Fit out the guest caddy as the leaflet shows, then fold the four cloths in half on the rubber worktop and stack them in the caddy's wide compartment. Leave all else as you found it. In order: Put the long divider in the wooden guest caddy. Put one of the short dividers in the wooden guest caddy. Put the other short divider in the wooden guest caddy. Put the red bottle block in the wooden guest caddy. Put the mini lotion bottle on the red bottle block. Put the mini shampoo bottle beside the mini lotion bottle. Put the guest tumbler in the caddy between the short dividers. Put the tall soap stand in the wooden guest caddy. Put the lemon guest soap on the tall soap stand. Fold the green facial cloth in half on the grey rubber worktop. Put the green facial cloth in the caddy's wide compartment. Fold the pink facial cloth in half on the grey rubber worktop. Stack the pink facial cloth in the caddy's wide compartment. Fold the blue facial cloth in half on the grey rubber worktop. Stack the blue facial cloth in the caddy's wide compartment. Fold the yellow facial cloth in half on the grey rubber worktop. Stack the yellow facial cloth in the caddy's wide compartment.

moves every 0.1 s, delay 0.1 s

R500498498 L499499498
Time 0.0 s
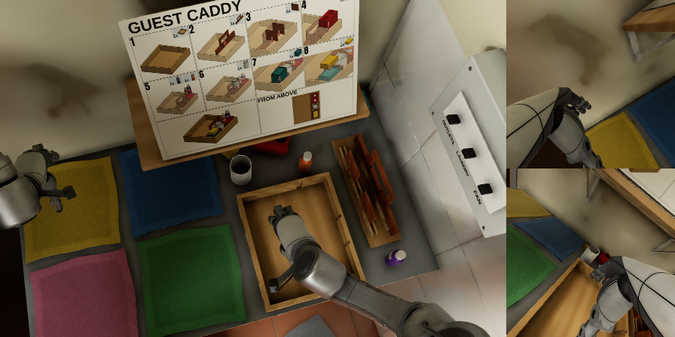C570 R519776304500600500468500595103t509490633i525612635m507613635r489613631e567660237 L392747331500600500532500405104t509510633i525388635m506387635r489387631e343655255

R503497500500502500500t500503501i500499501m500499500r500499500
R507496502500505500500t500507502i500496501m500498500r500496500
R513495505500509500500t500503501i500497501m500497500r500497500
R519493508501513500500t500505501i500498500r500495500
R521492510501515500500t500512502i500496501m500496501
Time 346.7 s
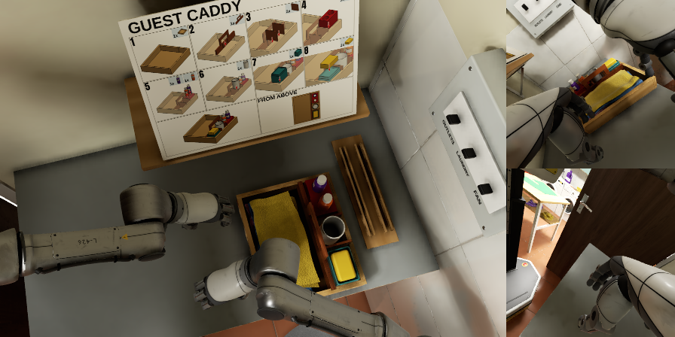C570 R485771271496600499403496474058t513514634i525588635m507589636r489589631e580747236 L473771312501600500403501474056t513485634i525413636m507413636r489412631e382678266

R486496490t500498500i500501500m500501500r500501500 L485496491500500500500t500502500i500499500m500498500r500498500e487499494
R486496489t499495500i500505500m500504500r500504500e493498506 L485497491t499505500i500496500m500495500r500495500e488499494
R486496490t500498500i500502500m500502500r500502500e492498506 L486497491t500502500i500498500m500498500r500498500e488499495
R487496491t499495500i500505500m500505500r500505500 L486496492t499505500i500495500m500495500r500495500e488498494
R486497490t500498500i500502500m500503500r500503500 L487497491t500503500i500497500m500497500r500498500
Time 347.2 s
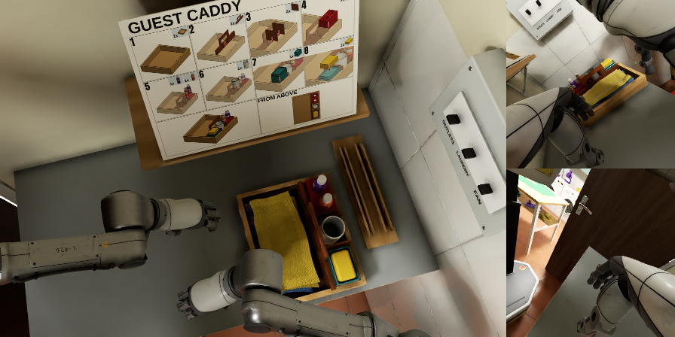C570 R477770266496600499403496474067t512509634i525593635m507593636r489593631e576747239 L465770309501600501403502474065t512490634i525408636m507408636r489408631e374675262

R486497490t499495500i500506500m500506500r500505500 L487497491t499505500i500495500m500495500r500495500
R488497492i500503500m500503500r500503500 L488498492r500497500
R491498494t499494499i500506500m500506500r500506500 L491498494t499506500i500494500m500495500r500494500
R495499496t499493499i500507500m500507500r500507500 L495499495t499508500i500493500m500493500r500492500
Rt498490499i500509500m500510500r500509500 L498499497t498510499i500490500m500490500r500490500
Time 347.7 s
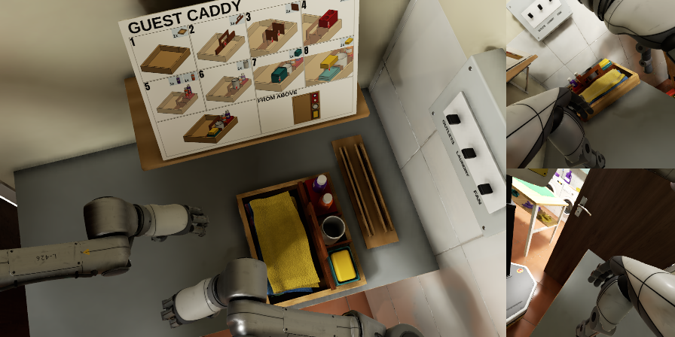C570 R470769262496600499403496474081t511503634i525599636m507600636r488600631e572747241 L459769305502600500403502474079t511497635i525401636m507402636r489401631e369675259

R500499498t498489500i500511500m500511500r500508500 Lt498510499i499491500m500489500r500489500
Rt499492499i500505500r500507500 Lt499508498i500492499m500490499r500492500
Ri500503500r500506500 Lt499505499i500495499r500494500
Ri500502500 L501499498
R501500499t500499500 Lm500499500
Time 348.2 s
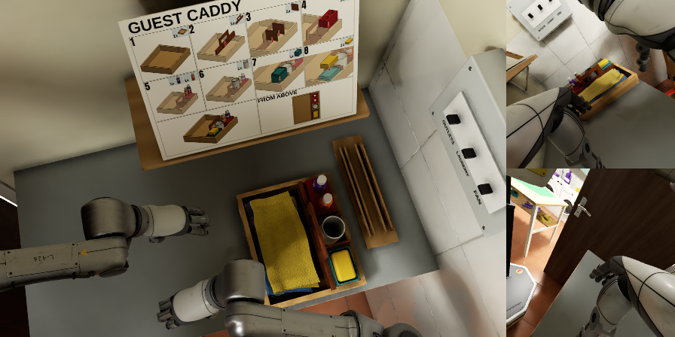C570 R470769262496600499403496474103t509491633i525610635m507612636r488611631e571747241 L458769305501600500403501474104t509509633i525389635m507388635r488388632e369675259

R502500499m499501500
hold
hold
R501499499
hold
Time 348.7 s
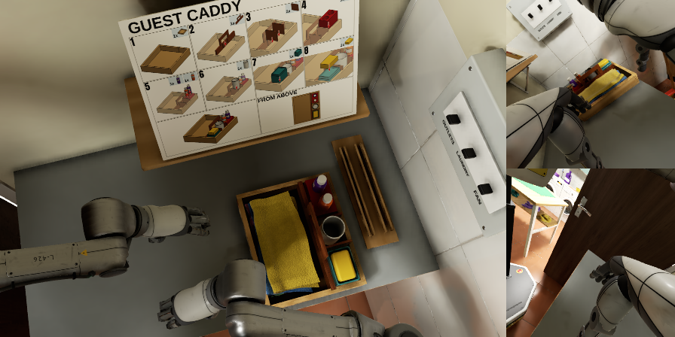C570 R470769262496600499403496474103t509490633i525611635m506613636r488613631e572747241 L458769305501600500403501474104t509510633i525387635m507387635r488386632e369675259

hold
hold
hold
hold
hold
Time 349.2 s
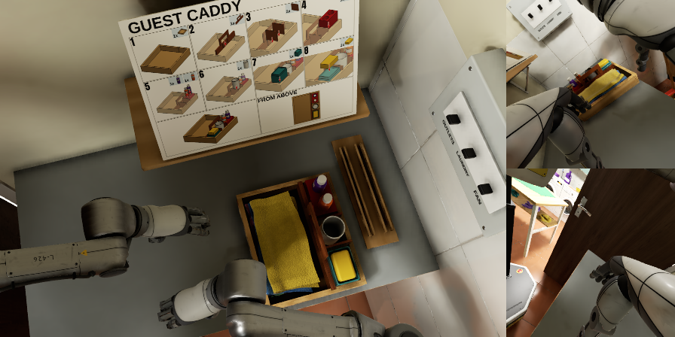C570 R470769262496600499403496474103t509490633i525611635m506613636r488613631e572747241 L458769305501600500403501474104t509510633i525387635m507387635r488386632e369675259

done
